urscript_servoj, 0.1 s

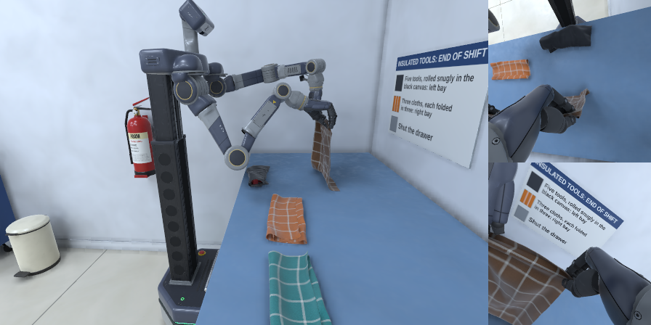R joints 12 37 -30 105 1 -75 24, 604 -106 1105, 45 11 -89, 89 0 45, 0, tips 17 40 124, 21 52 126, 4 48 126, -13 47 122, -27 49 109. L joints 14 101 -93 58 96 -93 -104, 603 117 1105, 56 35 -75, 64 39 66, 0, tips 13 -42 124, 22 -52 126, 3 -48 126, -13 -47 121, -28 -48 109. Torso joints 642. Base. Camera 389 -1168 1282, -12 95 -30, 99 11 -4
servoj([0.2016, 0.6474, -0.5177, 1.8281, 0.0198, -1.3060, 0.4256]) # right
rq_move(255) # right
set_thumb([0.017, 0.040, 0.124]) # right
set_index([0.021, 0.052, 0.126]) # right
set_middle([0.004, 0.048, 0.126]) # right
set_ring([-0.013, 0.047, 0.122]) # right
set_little([-0.027, 0.049, 0.109]) # right
servoj([0.2381, 1.7664, -1.6192, 1.0054, 1.6829, -1.6170, -1.8186]) # left
rq_move(255) # left
set_thumb([0.013, -0.042, 0.124]) # left
set_index([0.022, -0.052, 0.126]) # left
set_middle([0.003, -0.048, 0.126]) # left
set_ring([-0.013, -0.047, 0.121]) # left
set_little([-0.028, -0.048, 0.109]) # left
set_torso([0.642])
set_base([0.000, 0.000, 0.0000])

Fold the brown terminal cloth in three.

servoj([0.2168, 0.5759, -0.5264, 1.8853, 0.0030, -1.3252, 0.4168]) # right
set_thumb([0.017, 0.054, 0.119]) # right
set_index([0.020, 0.042, 0.123]) # right
set_middle([0.005, 0.043, 0.123]) # right
servoj([0.2924, 1.7357, -1.6121, 1.1115, 1.6795, -1.6026, -1.7618]) # left
set_thumb([0.017, -0.060, 0.117]) # left
set_index([0.019, -0.038, 0.120]) # left
set_middle([0.005, -0.043, 0.122]) # left
